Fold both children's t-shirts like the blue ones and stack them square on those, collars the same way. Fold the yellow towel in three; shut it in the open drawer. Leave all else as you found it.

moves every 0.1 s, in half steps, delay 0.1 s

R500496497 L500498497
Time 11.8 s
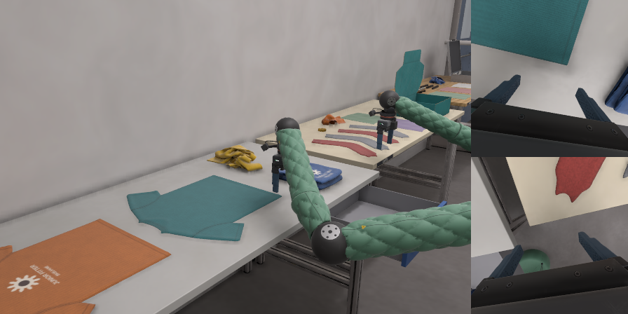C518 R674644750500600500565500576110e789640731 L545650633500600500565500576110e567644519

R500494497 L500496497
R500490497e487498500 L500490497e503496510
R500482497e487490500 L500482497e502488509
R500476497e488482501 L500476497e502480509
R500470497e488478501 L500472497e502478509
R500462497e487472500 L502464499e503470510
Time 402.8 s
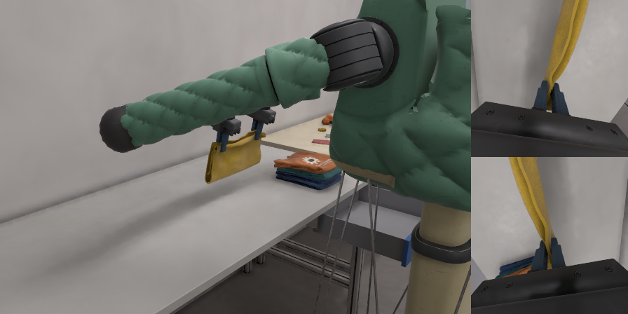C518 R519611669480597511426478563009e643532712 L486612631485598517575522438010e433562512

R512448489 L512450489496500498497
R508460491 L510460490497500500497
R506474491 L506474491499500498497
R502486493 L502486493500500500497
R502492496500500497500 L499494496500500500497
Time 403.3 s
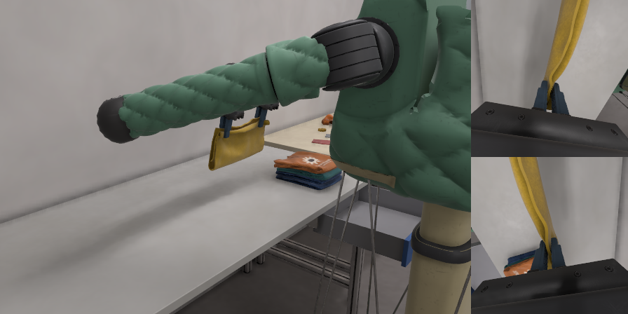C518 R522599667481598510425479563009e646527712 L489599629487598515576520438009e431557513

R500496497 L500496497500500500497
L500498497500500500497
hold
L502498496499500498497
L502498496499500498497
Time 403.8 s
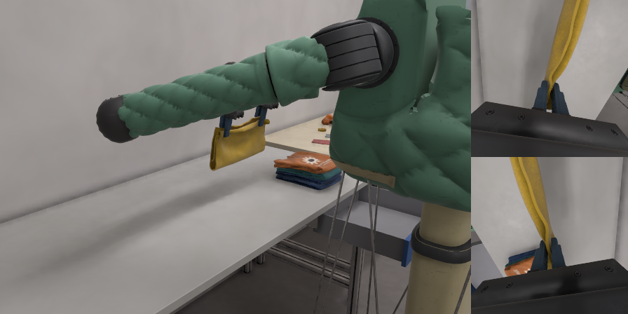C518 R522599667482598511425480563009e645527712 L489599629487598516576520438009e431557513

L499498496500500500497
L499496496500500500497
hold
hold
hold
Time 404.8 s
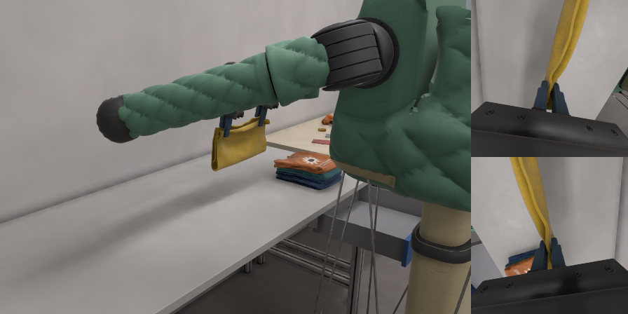C518 R522599667482598510425480563009e645527712 L489599629487598516576520438009e431557513

hold
B494499500
B482496500
L507494492500500500497 B469493500
L511490492501500502497 B457491500
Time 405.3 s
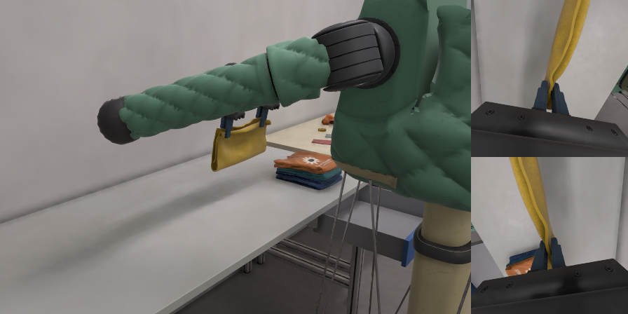C518 R524600666483598510425480563009e649527710 L491600628487598515576519438009e434557511

L511490492500502503497 B449490500
L505494494498500501497 B444488501
L496500498499500498497 B443488501
B445489500
B451490499
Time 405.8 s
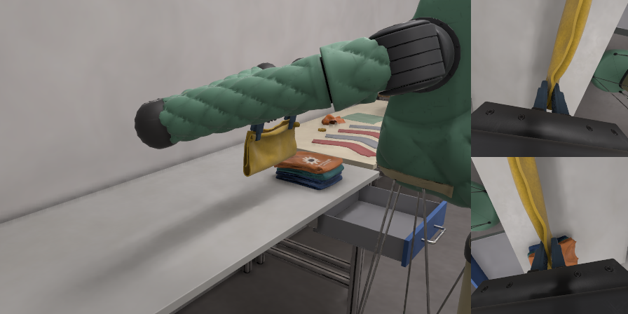C518 R551598651482598511425479563009e674526697 L519598613486598515575520438009e459557498

L496500501500500500497 B461492500
L497500500500500500497 B473494500
L496500498499500498497 B486497500
L496500498499500498497 B494496500
B494491500
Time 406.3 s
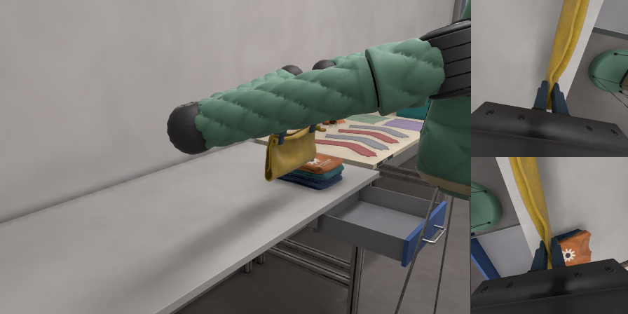C518 R567598643482598511425480563009e689527688 L534599604487598515575520438009e476557489

B491484500
L514490495501500502497 B487476500
L516488495500500503497 B482469500
L512492499 B478462500
B476457500
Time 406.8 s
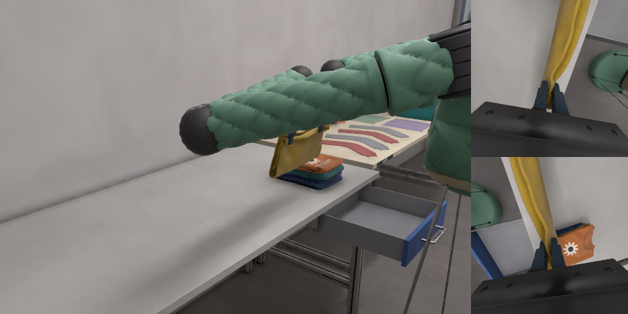C518 R577599646483598511425480563009e702526692 L545599608487598515576520438009e488557493

R498500501 B473453500
B471450500
B471449500
B470448500
B470448499
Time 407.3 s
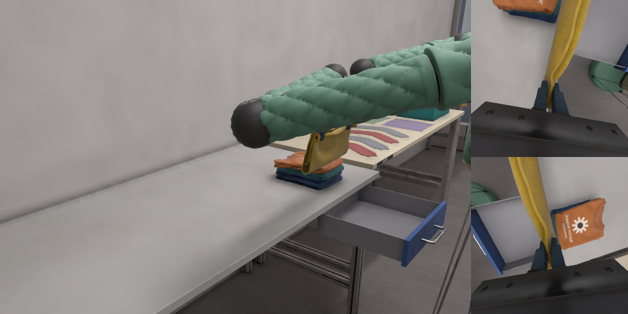C518 R606599657482598510425480563009e730527702 L574599619486598515575520437009e516557504

B471451500
B474456500
B476459499
B480465500
B484472500
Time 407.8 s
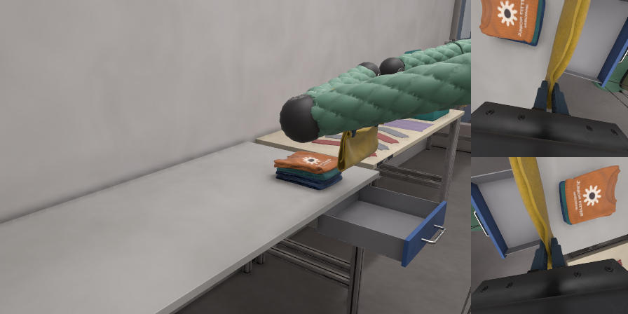C518 R635599667482598510425480563009e757527712 L602599629486598515575520437009e544557513

B488479500
B492487500
hold
hold
hold
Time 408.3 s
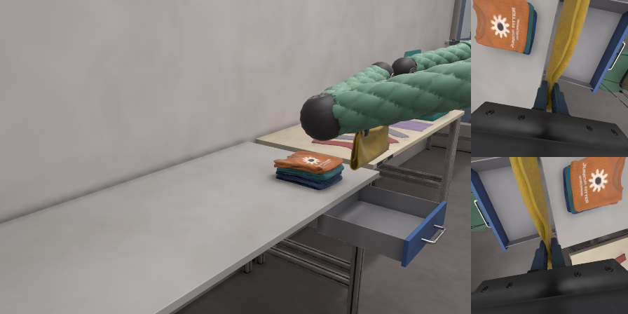C518 R645599671482598510425480563009e767527716 L613599633486598515575520437009e554557517

hold
hold
hold
hold
hold
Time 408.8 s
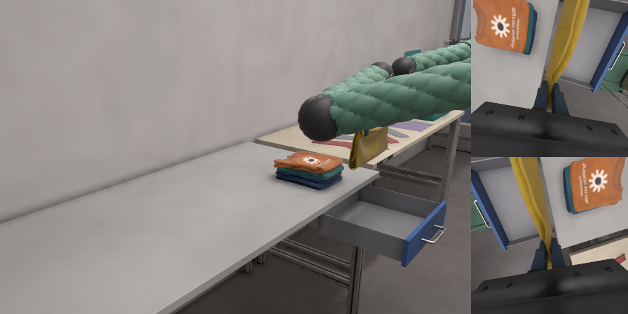C518 R645599671482598510425480563009e769527716 L613599633486598515575520437009e555557518

hold
hold
hold
hold
R503496498 L503496498
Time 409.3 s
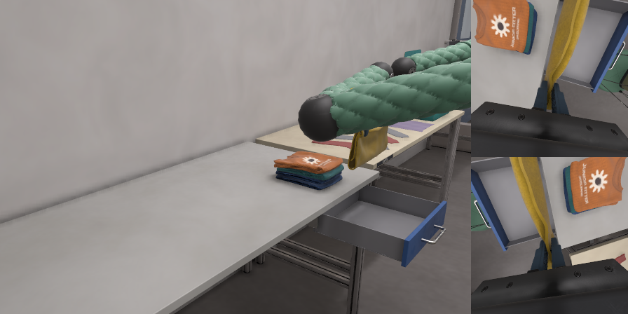C518 R644599671482598511425480563009e768527716 L612599633487598515575520437009e554557517

hold
hold
hold
R499500496 L499500496
R500504497 L498504497
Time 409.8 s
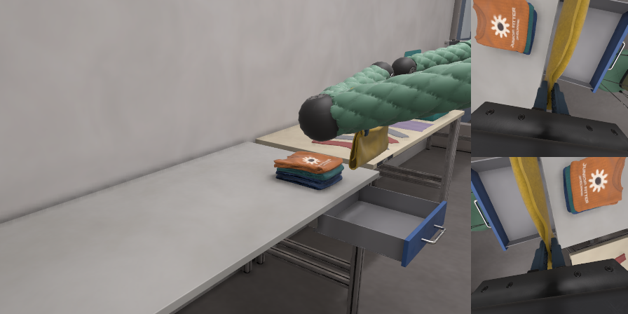C518 R645599671482598510425480563009e768527716 L613599633486598515575520437009e554557517

R499510498 L499510498
R497516500 L499516498
R497522500 L497524500
R497530500 L496530498
R496538498 L496536498
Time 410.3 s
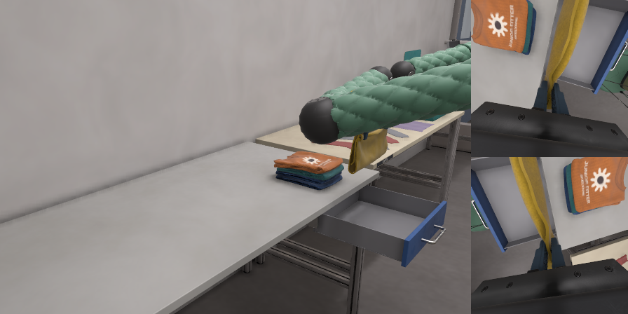C518 R644603671482598511425480563009e768529716 L612603633486598515575520437009e555559517

R493544500 L494544499
R494548502 L493550500
R494552502e482524499 L492554503503500500500
R492554503e479524498 L492554503
R492556503501500502500e480528497 L492554503
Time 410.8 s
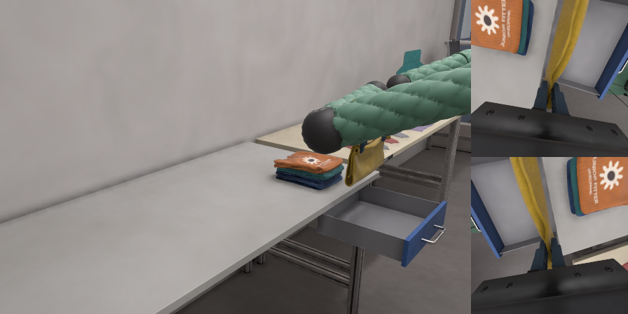C518 R642616672482598510425480563009e765534715 L610617634486598515575520438009e557565515

R491554504e480528497 L491554504
R492554506e478526497 L492554503
R490554507 L491554504
R490552507501500502500 L490552507501500502500
R491554504 L489556506
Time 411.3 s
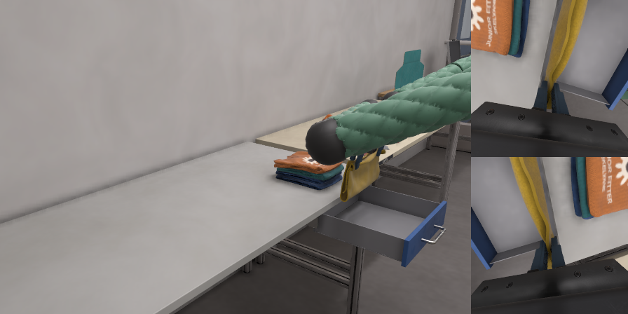C518 R640632675482598511425479563009e761541714 L608632636486598516575521438009e559572514

R490552507503500500500 L490554507
R492554506503500500500 L491552504504500502500e512520506
R492554503502500503500 L492552503e512520506
R494554502502500503500 L492554503502500503500e513524508
R495554504504500505500 L497556502504500505500e516526508
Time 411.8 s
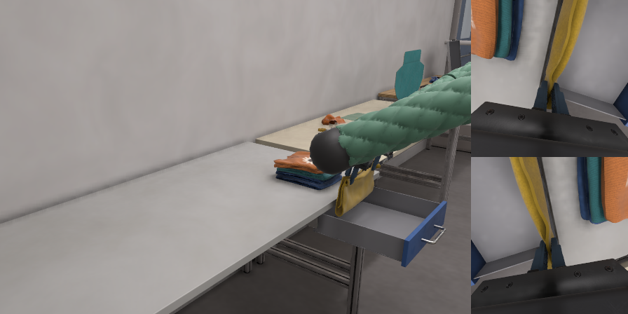C518 R637648677480597512426477563009e758549713 L605648638485597517575523438009e562578514

R498554501504500505500 L499554498504500505500
R504552495506500505500 L502554493505500506497
R514546485508500507500 L512546486508500507497
R523540478507500510500e507528492 L523540478509500508497
R531534472507500510500e512524493 L530534473508500511497
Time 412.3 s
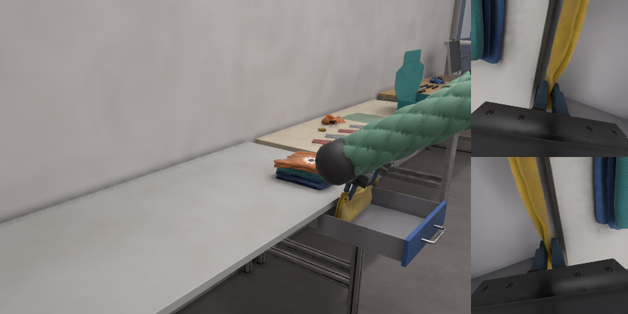C518 R637664676476596516427471562009e757557710 L605664638480596521574528439009e566585513

R535530469509500508500 L536532468507500510497
R536530468509500508500 L536530468507500510497
R535532469506500508500 L535532469507500510497
R534534472506500508500 L532534469508500507497
R535534469508500507500 L533534471508500507497e514524489
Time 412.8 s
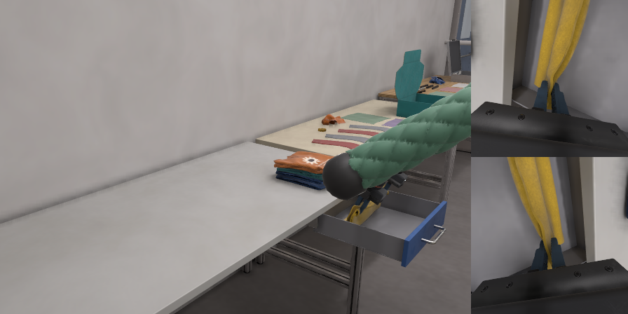C518 R646674669468592522429462560009e763564708 L615674630472592527571539441009e570593508

R533536471508500507500 L533536471506500508497
R530536473506500508500 L530536473505500506497
R528536477505500506500 L527536475505500506497
R525534479505502506500e503526488 L523534478506500508500
R519530481505500506500 L519530481505500506497
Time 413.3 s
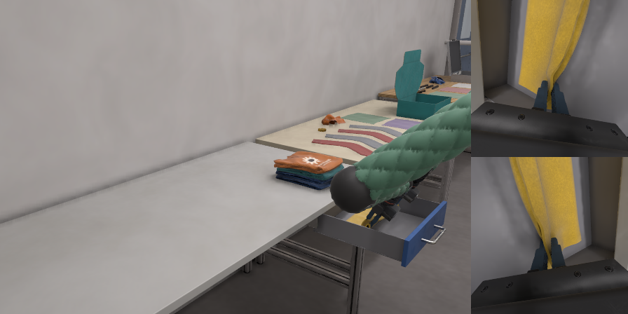C518 R655684662463589526432455558009e769573704 L623684623467589532569546443009e575600504

R514524485505500504500 L514526485
R513520488 L512522486502500503500
R510516490502500503500 L510516490
R505510494 L505508494
R505504496 L504504495
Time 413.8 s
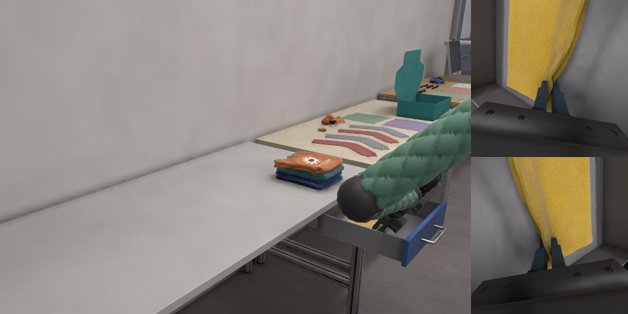C518 R659692658460587529434451556009e770578702 L627692620464587534567550444009e578605503

hold
L500500497
hold
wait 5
R503498498501500502527 L502500496502498499526
R506496498 L504500495
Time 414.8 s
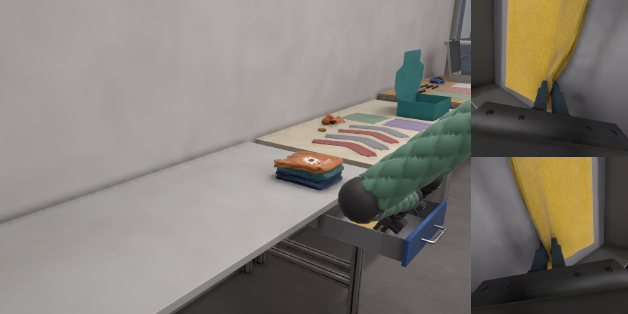C518 R660693658460587529434450556009e771579701 L628692620464587535567550445009e579605502

R508494494500500497500 L505498494498500497500
R508494491497500492500 L508496491494500495500
R510494490492500489500 L518504484490500490500
R513494488489500488500 L518500484489500486500e493492508
R514492485487500485500 L520496483487500482500
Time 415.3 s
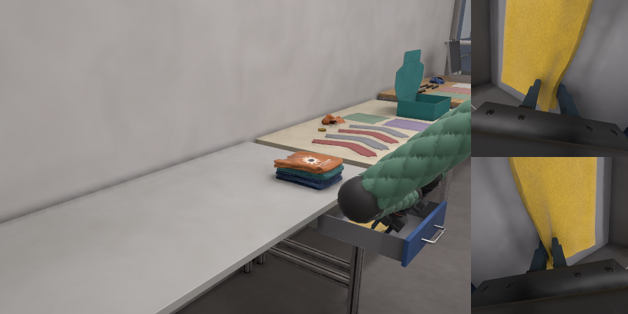C518 R662692657465590525431457558022e771577702 L629692618468590531569544443035e579605502

R514490485488500484500 L517492485487500482500
R509492488493500490500 L508492491492500489500
hold
hold
hold
hold
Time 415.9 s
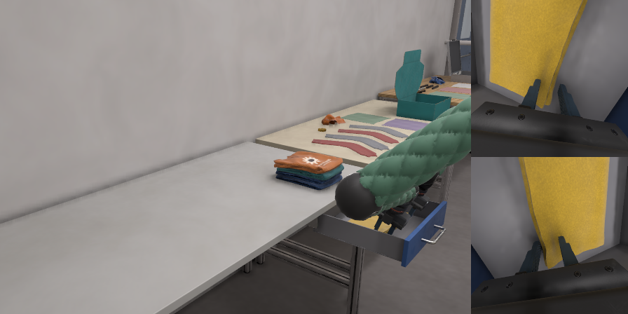C518 R664691654472594519428467561036e769574703 L632691616477594524573533440035e577603503

R507498492492500489500e480488507 L507498490491502492500
R515498487483500480500e471478511 L517498483484502482500
R518496484483500480500 L519496481483502480500
R520496483486500481500 L520496483484500482500
R519492481488500484500 L518492484489500486500
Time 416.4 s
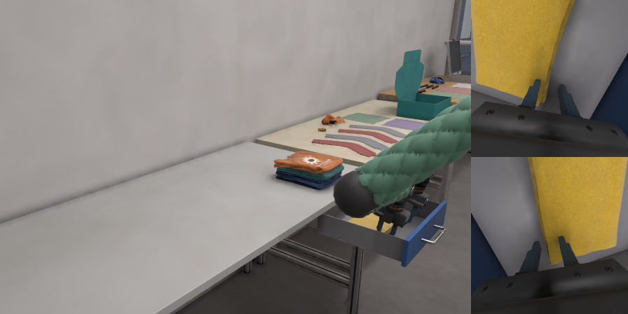C518 R668691652484598509425482564036e766571705 L635691613489598514575518437035e576602503

R515486484489498488500 L517486485492500489500
R512472489494498492500 L512474489494500492500
R508458491496500495500 L508458491496500495500
R506440491500502500500 L501440492
R503428488506500505500 L494426492e477468502
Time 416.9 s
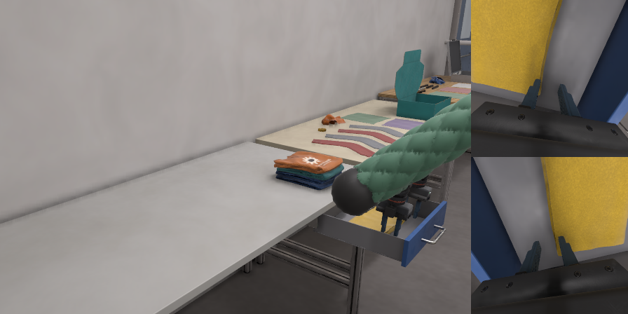C518 R671684649492600502424493564036e766567707 L639684610497600507577507436035e575600503

R507422482512500506500 L486418488
R512426476516500508500e508480507 L480418483
R512440469516500511500 L476426481
R512456469513500510500 L476440481
R507476480508500507500 L483466487
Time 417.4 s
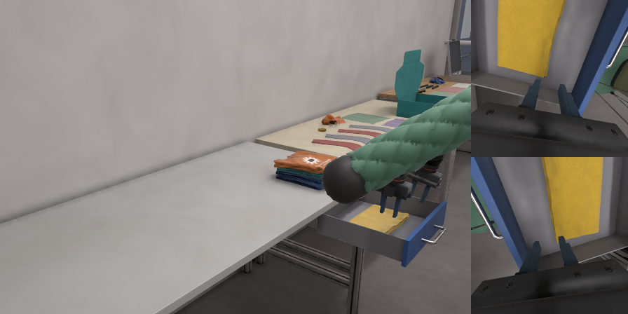C518 R673666643484598513425479563036e771561708 L633663607497600508577507436035e567591499

hold
R502498499
hold
R500498497
hold
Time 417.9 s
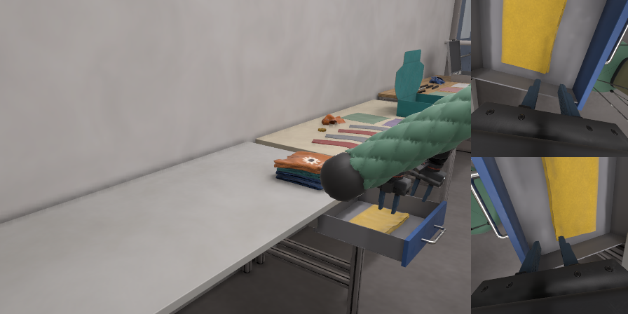C518 R674664642482597515425476562036e772562708 L632661606497600507577507436035e566588498

R501498494
hold
hold
hold
R503496490502500503500 L496490495
R509494481505500506500 L491482492
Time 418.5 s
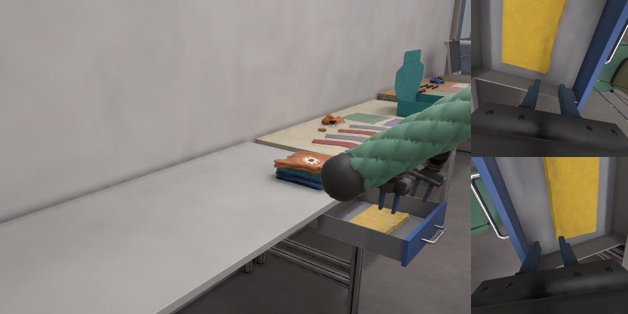C518 R674664642482597515425476562036e772562708 L632661606497600507577507436035e566588497

R516490468507500510500 L484470485
R523486453512500513500 L479460478
R525488447515500517500 L474454475
R528490444516500518500e501538484 L467452469
R528492444516500518500e497540482 L465454469
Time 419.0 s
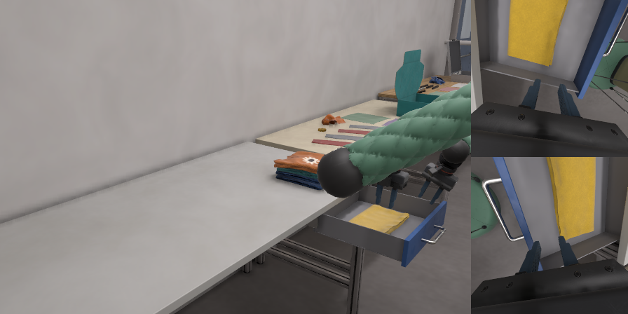C518 R678662632472593523429464560036e774568705 L627653602497600507577507436035e562583492

R527496445516500518500e495546479 L463458467
R527502445514500519500e495550476 L463464467
R527510445513500518500 L464466465
R525522447515500517500 L461466464
R525536447515500517500 L457468462e487460455
